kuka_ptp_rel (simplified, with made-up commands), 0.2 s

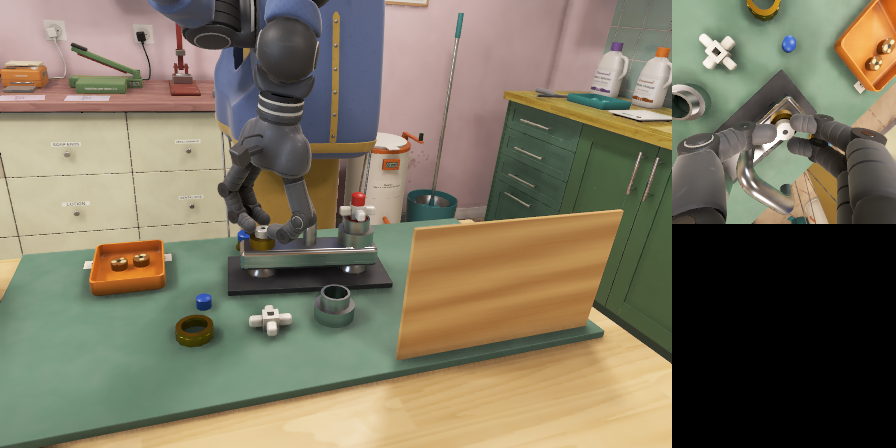R joints 120 30 -123 110 -73 23 -59, 701 -189 92, -11 -10 -99, -74 -66 15, 13, tips 0 -20 159, 15 16 160, -15 15 160. Torso joints 621. Base. Camera 1365 -271 410, -88 26 -41, 25 97 6

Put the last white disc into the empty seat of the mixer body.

PTP_REL {A1 -0.28, A2 -0.01, A3 -0.05, A4 -0.02, A5 0.14, A6 -0.27, A7 0.05}
GRIP(0.0)
